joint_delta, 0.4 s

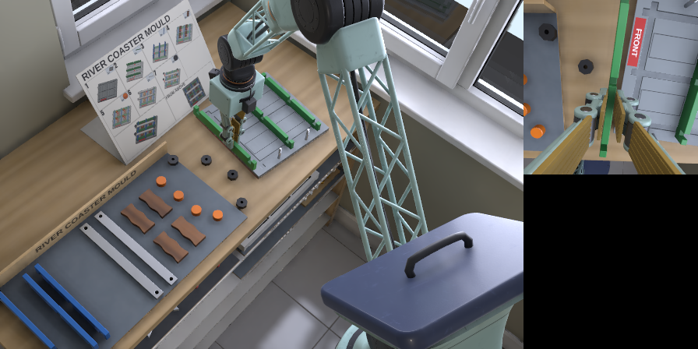R joints 21 40 108 2 33 -15, 716 -253 908, -1 2 -100, -12 -99 -2, 11. Torso joints 121. Camera 72 567 2289, 30 -47 -83, -76 -65 9

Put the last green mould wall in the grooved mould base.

R531535479480478494489
